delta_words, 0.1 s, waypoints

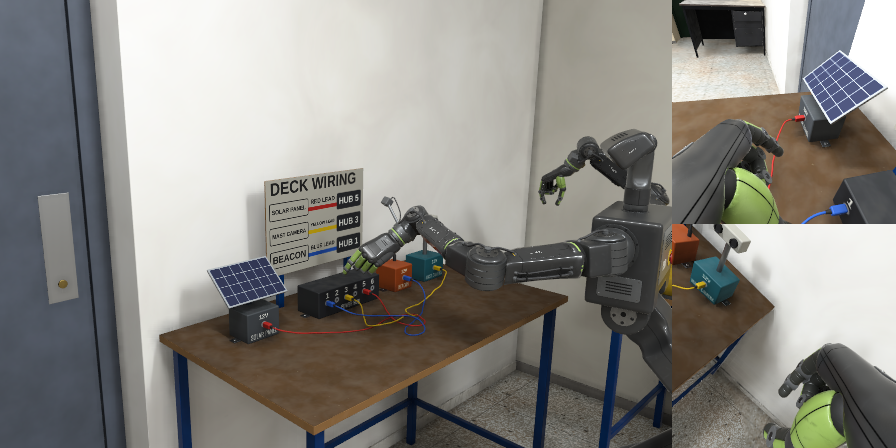R 769 408 2131, 0 100 -1, -81 0 58, 17, tips 15 24 124, 15 70 126, 6 44 74, -10 40 66, -21 39 60. L 60 511 1653, -48 78 40, 65 1 76, 53, tips 16 0 124, 15 -93 125, 6 -43 74, -10 -40 66, -21 -39 59. Base. Camera 692, 0 23 97, 100 0 0

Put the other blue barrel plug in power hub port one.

R away 1 close 1t500501500i500500500m500500500r500500500l500500500 L right 6 up 10 near 6 tipaway 0 open 1t501500500i500500499m500500500r500500500l499500499 B500500500
